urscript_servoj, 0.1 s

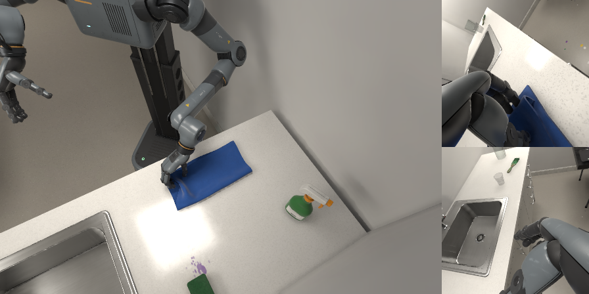R joints 45 62 -26 133 -123 90 -44, 476 -66 1264, 33 69 -65, 61 -68 -41, 96, tips 17 -13 122, 29 106 124, 6 107 125, -18 107 121. L joints -22 39 -10 121 34 -46 -33, 446 318 936, 25 23 -94, -71 71 -1, 38, tips 17 -19 124, 26 -73 125, 6 -73 124, -15 -73 121. Torso joints 835. Camera 781 560 1890, -47 -11 -88, -28 96 3
servoj([0.7802, 1.0840, -0.4524, 2.3176, -2.1495, 1.5779, -0.7700]) # right
rq_move(0) # right
set_thumb([0.017, -0.013, 0.122]) # right
set_index([0.029, 0.106, 0.124]) # right
set_middle([0.006, 0.107, 0.125]) # right
set_ring([-0.018, 0.107, 0.121]) # right
servoj([-0.3842, 0.6796, -0.1722, 2.1045, 0.5872, -0.8071, -0.5725]) # left
rq_move(154) # left
set_thumb([0.017, -0.019, 0.124]) # left
set_index([0.026, -0.073, 0.125]) # left
set_middle([0.006, -0.073, 0.124]) # left
set_ring([-0.015, -0.073, 0.121]) # left
set_torso([0.835])

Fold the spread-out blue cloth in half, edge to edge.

servoj([-0.3921, 0.6847, -0.1674, 2.1068, 0.5938, -0.8023, -0.5765]) # left
rq_move(175) # left
set_thumb([0.017, -0.023, 0.124]) # left
set_index([0.026, -0.068, 0.125]) # left
set_middle([0.006, -0.068, 0.124]) # left
set_ring([-0.015, -0.069, 0.121]) # left
